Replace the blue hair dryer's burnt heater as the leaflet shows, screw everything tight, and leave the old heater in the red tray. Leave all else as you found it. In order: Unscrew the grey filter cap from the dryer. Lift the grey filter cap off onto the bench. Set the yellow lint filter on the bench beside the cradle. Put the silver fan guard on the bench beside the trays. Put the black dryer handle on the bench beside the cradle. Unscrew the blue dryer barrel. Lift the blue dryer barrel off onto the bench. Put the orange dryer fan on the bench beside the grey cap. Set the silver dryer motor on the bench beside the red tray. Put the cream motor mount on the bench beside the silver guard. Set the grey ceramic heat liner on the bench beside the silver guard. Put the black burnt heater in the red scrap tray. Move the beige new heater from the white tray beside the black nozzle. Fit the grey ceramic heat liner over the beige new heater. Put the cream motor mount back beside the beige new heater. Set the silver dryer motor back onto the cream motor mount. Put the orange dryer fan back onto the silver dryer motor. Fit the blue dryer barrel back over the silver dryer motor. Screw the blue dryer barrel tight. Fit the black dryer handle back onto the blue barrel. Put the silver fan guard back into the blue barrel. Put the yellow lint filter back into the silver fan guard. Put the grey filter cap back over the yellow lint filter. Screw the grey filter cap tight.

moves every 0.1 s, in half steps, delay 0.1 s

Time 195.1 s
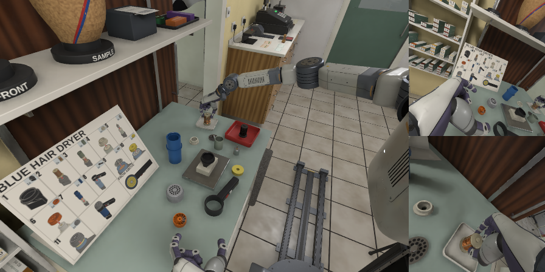C540 R508658478500600500404500527017t515525624i516569625m506544572r490540564l479540558e603582443 L501614298509550586599500490052t515499624i515408625m506457575r490460566l478461559e572586189

Rm500500497r500500497l500500498
Rt501516496m500500497r500500497l500500498
Rm500500497r500500497l500500498
R500496500
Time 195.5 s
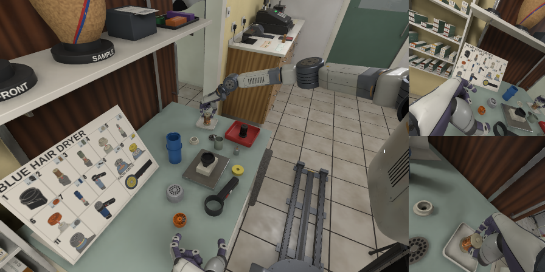C540 R508658478500600500404500527016t515525624i515568625m507544568r490540560l479540555e603582443 L501614298509550586599500490052t515499624i515408625m506457575r490460566l478461559e572586189

R500482500m500500497r500501497l500501498
R499462496e508470511
R498446477500498500500e515454518
R500442448500494500500m500501498r499501499l500501498
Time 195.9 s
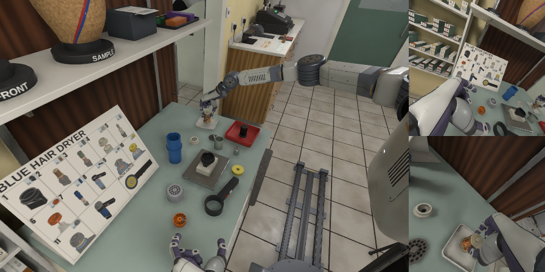C540 R508653478500600500404500527016t515525624i515568625m507544565r490541557l479541553e604580444 L501614298509550586599500490052t515499624i515408625m506457575r490460566l478461559e572586189

R501448418499490498500
R500452400499488498500
R500460390500486500500r500502499
R500466385500486500500e513466508
